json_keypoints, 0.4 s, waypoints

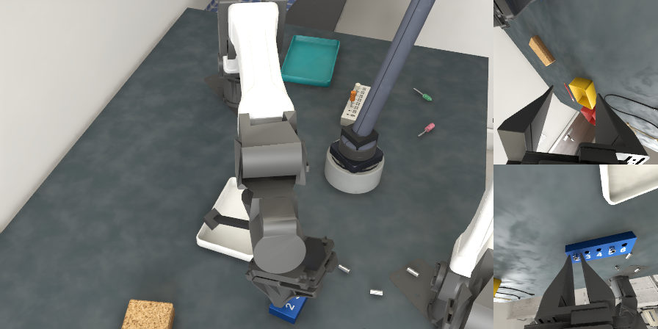R 265 161 30, -16 34 -92, -89 -46 -1, 17. L 324 354 129, 54 -44 -72, 1 86 -51, 75. Camera 534 513 709, -37 -62 -69, -86 52 0
{"right": {"points": [285.0, 119.6, 140.6, 281.7, 169.2, 29.9, 249.0, 152.3, 29.4]}, "left": {"points": [259.2, 406.4, 215.4, 324.1, 394.9, 104.4, 323.0, 313.2, 152.8]}}

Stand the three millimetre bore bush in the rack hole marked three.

{"right": {"points": [284.8, 118.9, 140.7, 274.1, 165.0, 29.9, 256.3, 155.8, 29.6]}}
